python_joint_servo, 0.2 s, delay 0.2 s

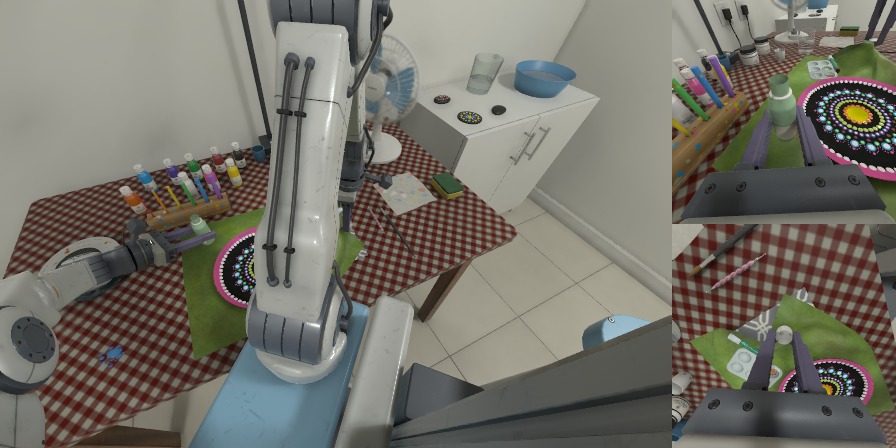R joints 83 26 128 -1 26 -90, 318 -518 86, 0 0 -100, -13 99 0, 24. L joints -37 77 55 84 64 53, 657 -369 80, -32 -88 -36, -94 34 0, 32. Torso joints 644. Camera 187 -73 631, 22 -60 -76, -94 -34 0
right.servo_j([1.455, 0.446, 2.237, -0.011, 0.456, -1.577])
right.gripper.move(0.024)
left.servo_j([-0.643, 1.336, 0.965, 1.471, 1.114, 0.917])
left.gripper.move(0.032)
torso.move(0.644)

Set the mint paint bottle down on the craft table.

right.servo_j([1.459, 0.446, 2.237, 0.000, 0.454, -1.594])
right.gripper.move(0.016)
left.gripper.move(0.024)
